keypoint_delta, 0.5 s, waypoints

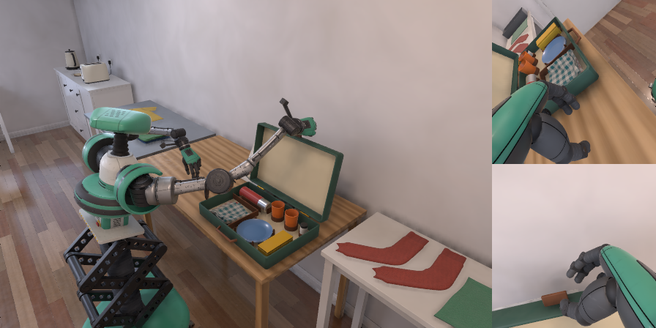R 235 536 1346, -8 60 80, 95 -19 24, 33, tips 15 23 124, 24 71 125, 6 70 125, -10 40 66, -21 39 60. L -289 839 1480, 4 100 3, -63 0 78, 49, tips 15 -15 124, 24 -79 125, 6 -79 125, -10 -41 66, -22 -39 60. Base. Camera 973, 0 47 88, 100 1 0

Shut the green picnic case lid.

R498515518506500501497502498t500500500r500500500l500500499 L500500500503500496497500503t500500500i500500500m500500500r500500500l500500500
